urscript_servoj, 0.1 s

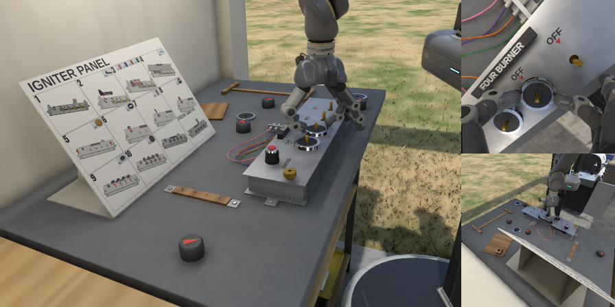R joints -43 35 -52 141 53 34 92, 396 -38 61, 1 -2 -100, -95 -31 -1, 48, tips 0 -38 161, 30 101 174, 0 33 161, -30 100 174. Torso joints 827. Base. Camera 538 795 428, 8 -89 -46, -100 -5 -8
servoj([-0.7510, 0.6093, -0.9055, 2.4608, 0.9288, 0.5902, 1.6021])
rq_move(175)
set_thumb([0.000, -0.038, 0.161])
set_index([0.030, 0.101, 0.174])
set_middle([0.000, 0.033, 0.161])
set_ring([-0.030, 0.100, 0.174])
set_torso([0.827])
set_base([0.000, 0.000, 0.0000])

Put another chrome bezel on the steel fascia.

servoj([-0.7827, 0.5903, -0.9440, 2.4653, 0.8831, 0.6069, 1.6297])
rq_move(160)
set_thumb([0.000, -0.041, 0.165])
set_index([0.030, 0.106, 0.170])
set_middle([0.000, 0.039, 0.166])
set_ring([-0.030, 0.106, 0.170])
set_base([0.000, 0.000, -0.0001])
